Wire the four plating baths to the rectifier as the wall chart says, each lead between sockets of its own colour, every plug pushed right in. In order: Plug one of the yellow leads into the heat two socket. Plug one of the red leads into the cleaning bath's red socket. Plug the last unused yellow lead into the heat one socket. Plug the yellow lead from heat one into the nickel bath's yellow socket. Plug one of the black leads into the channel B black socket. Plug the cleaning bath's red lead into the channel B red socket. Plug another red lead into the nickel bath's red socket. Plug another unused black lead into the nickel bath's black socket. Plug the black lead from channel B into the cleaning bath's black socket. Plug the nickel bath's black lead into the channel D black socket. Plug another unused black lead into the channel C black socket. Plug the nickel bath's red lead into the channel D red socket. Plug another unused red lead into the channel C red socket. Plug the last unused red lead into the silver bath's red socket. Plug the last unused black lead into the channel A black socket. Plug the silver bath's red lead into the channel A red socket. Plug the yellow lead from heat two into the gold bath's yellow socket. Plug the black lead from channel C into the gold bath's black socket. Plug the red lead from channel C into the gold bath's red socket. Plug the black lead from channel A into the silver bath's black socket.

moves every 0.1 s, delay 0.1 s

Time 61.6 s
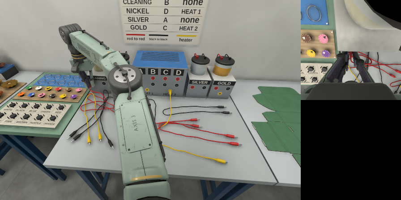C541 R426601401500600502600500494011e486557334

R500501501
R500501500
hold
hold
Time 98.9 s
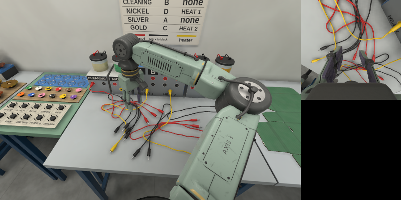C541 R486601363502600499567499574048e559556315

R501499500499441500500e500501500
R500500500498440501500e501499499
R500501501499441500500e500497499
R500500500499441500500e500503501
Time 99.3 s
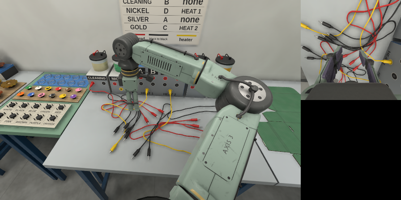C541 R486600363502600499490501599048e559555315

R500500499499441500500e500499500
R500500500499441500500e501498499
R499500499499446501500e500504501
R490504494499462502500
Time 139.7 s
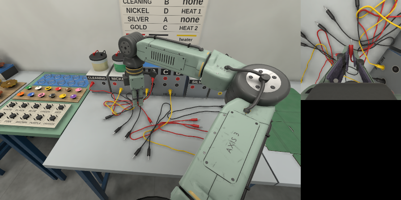C541 R489600366501600498484502599010e559545311

R500500500500559498500
R500500499500558499500e499499500
R497499500501556499500e498503503
R482495503502543500500
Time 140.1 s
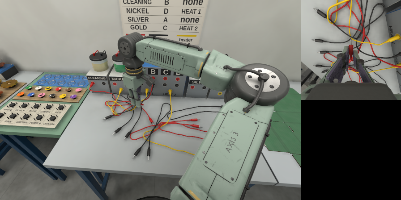C541 R489601366501600497563501578010e559545311

R464492508502529501500
R455493512503521501500e468500523
R455496516503519501500e467508525
R456496521504519501500e464505523
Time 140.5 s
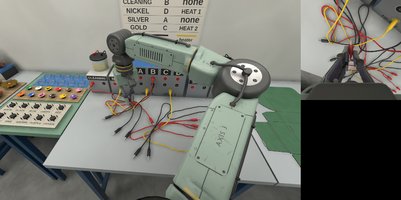C541 R477598369500600500592500540010e551545317

R458495525504519501500e461498519
R462494530504519501500e460495516
R468495533504519501500e461497514
R480503533504516500500e470501510
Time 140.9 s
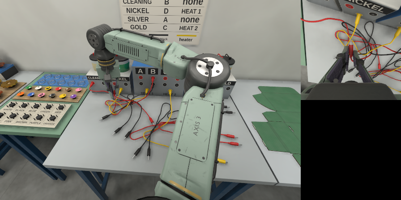C541 R460596379500600504599499513010e535545326

R491511530504513500500
R499514521503507500500
R501511512
R501507505
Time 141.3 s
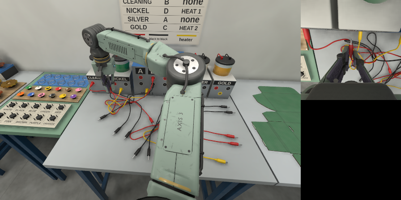C541 R455599390502600508600499495010e525547330

R501503502
hold
R500500501
hold
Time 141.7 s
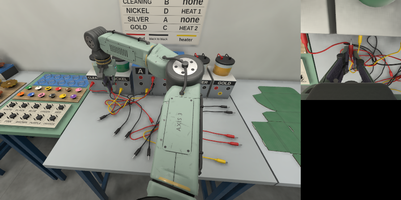C541 R455601392502600509600499495010e525548331

hold
R500500503501502501500
R500500507501503502500
R500500509
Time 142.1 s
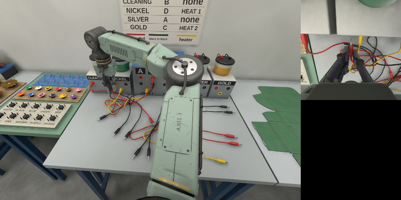C541 R455601392501600509600499494010e525548331

R500500510
R501500510501500500500
R501500512
R501501513
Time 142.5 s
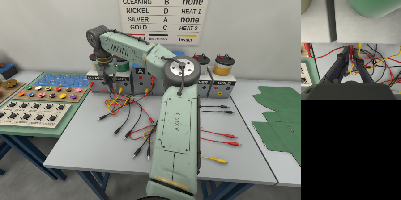C541 R455601396500600509600501492010e523549332

R501501514
hold
hold
R502500509
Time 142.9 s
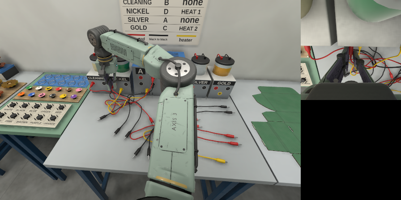C541 R455601397500600507600500493010e521551333

R501500506e503495498
hold
hold
hold
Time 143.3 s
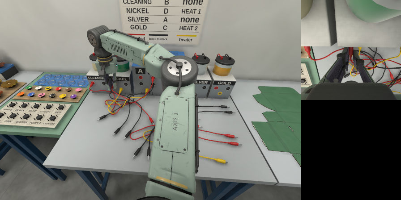C541 R455601397500600508600500493010e522549332

hold
R501499503501500500500
R500500500500500500510
R500500500500500501506
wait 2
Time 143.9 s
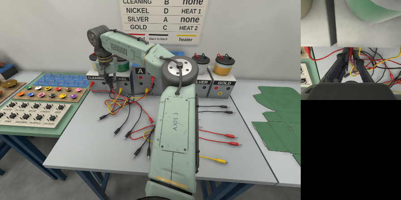C541 R455601397500600508600501493010e522549332

hold
hold
hold
hold
R500501499501501499500
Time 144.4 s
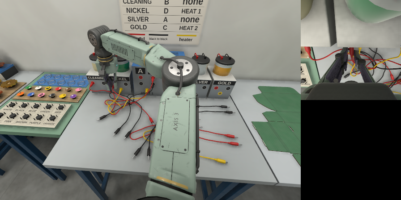C541 R456601397499600508600501493017e523549332

R500501499501502499483
hold
hold
hold
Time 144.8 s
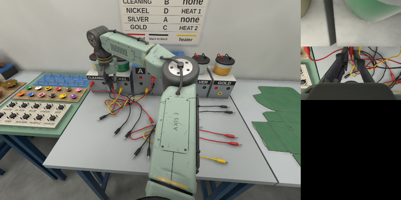C541 R456601397501600509600500491012e523549332

hold
hold
hold
hold
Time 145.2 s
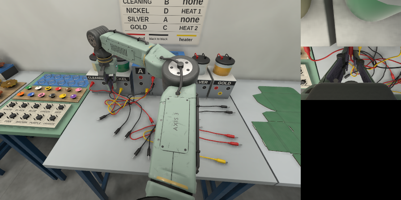C541 R456601397500600509600500491011e523549332

R500500505498499500500
R501499509497499500500
R501500511
R501501512500500501500
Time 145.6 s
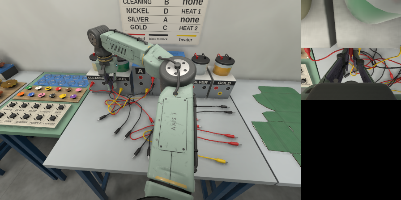C541 R456601398501600506600500492011e520550333

hold
hold
R501500504
R500500501
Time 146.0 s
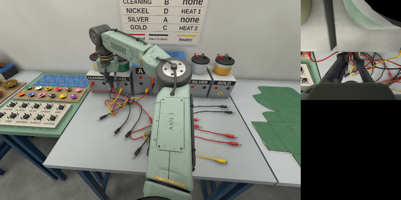C541 R456601399500600504600500492011e519551333

R500500500
hold
hold
R501500501500500500510
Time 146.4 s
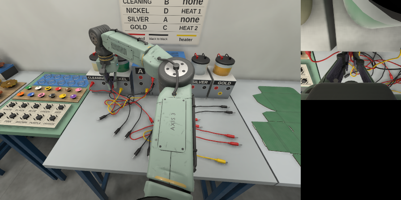C541 R456601398500600505600501492011e520551333

R500500500500500500508
hold
R500500500
hold
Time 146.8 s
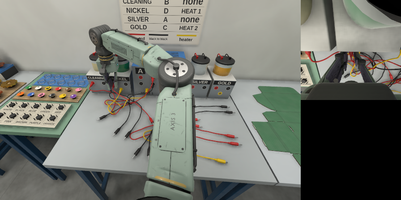C541 R456601398500600505600501492019e520551333

hold
R500485500
R499472497e496484496
R498467484500497500500e503480493
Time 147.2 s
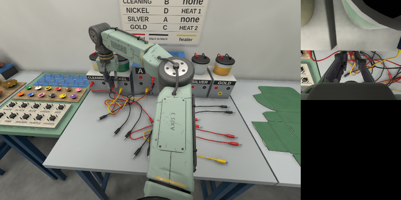C541 R456598398500600505600501492019e520550332

R499476470499493499529e513483491
R502493461498491500500e524491491
R506506458498491500500
R509517457497491500500
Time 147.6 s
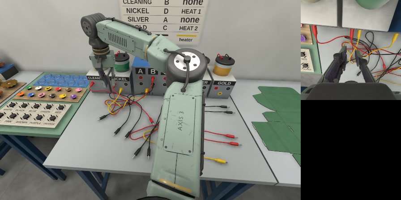C541 R456591386500600504600500501027e525544329

R509520459497488500500
R506514474498472499500e519509496
R503506490499454499500e507510501
R501501499499443499500e501512504
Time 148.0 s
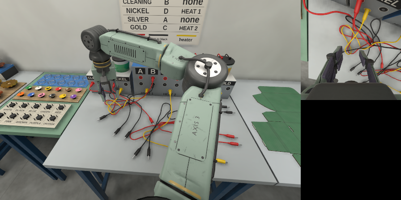C541 R458597373500600503595500531048e536546326

R500501500499441499500
R500501500500442499500e499513505
R500500500500441499500
R500500500500441499500e499509503
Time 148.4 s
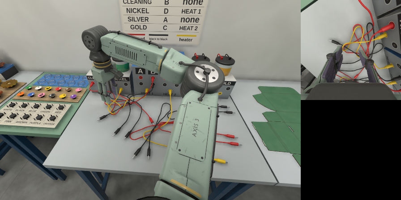C541 R459597373499600501542499591048e536551328

R500500500500441499500
R500500500501442499500e498508503
R499502499500445499500
R497511491499463500500
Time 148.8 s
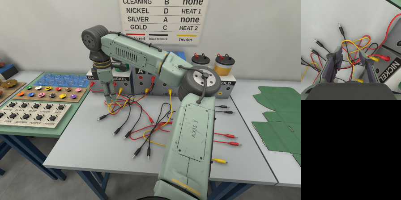C541 R459596373500600501461499592048e536555329

R496520484498482500500e505512501
R496519486499495500500e505508500
R496513492e501506501
R497507497e499503501
